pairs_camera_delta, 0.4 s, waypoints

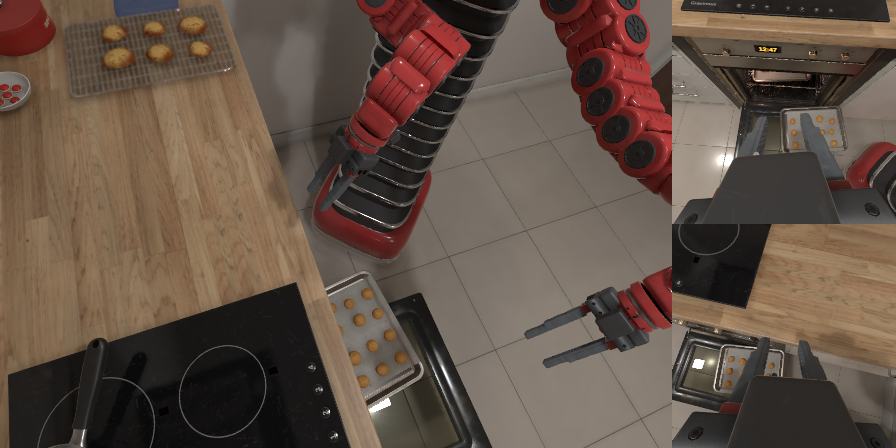R -31 -53 716, -52 61 60, -49 -79 38, 34. L 341 203 632, -64 54 55, -46 -84 28, 39. Camera 1382, 9 -43 -90

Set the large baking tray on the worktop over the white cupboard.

R: position x=+43 y=+0 z=+9 rotation rx=-0.6 ry=+0.1 rz=+1.6 | L: position x=+5 y=+2 z=+1 rotation rx=-4.8 ry=-0.7 rz=+1.3
